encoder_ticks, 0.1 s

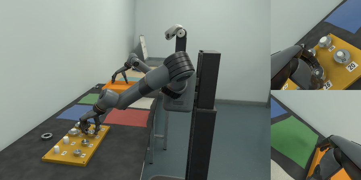R joints 8 58 11 132 54 -93 31, 503 -348 127, 0 0 -100, 100 0 0, 96, tips 17 -13 122, 29 106 123, 6 107 125, -18 107 121. L joints 27 124 -51 139 58 -25 60, 467 359 44, 0 0 -100, -100 7 0, 31, tips 17 -19 123, 25 -67 125, 6 -65 124, -14 -42 57. Torso joints 567. Base. Camera 91 1200 523, 17 -94 -28, -98 -18 2
2139,2706,2169,3546,2657,984,2403,96,17,-13,122,29,106,123,6,107,125,-18,107,121,2357,3458,1462,3631,2710,1762,2728,31,17,-19,123,25,-67,125,6,-65,124,-14,-42,57,567,0,0,2048

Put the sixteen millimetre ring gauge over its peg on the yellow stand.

2138,2705,2169,3546,2657,985,2403,96,17,-13,122,29,106,124,6,107,125,-18,107,121,2353,3449,1450,3628,2676,1766,2749,16,19,-42,118,24,-54,121,6,-55,120,-13,-42,56,567,0,0,2048
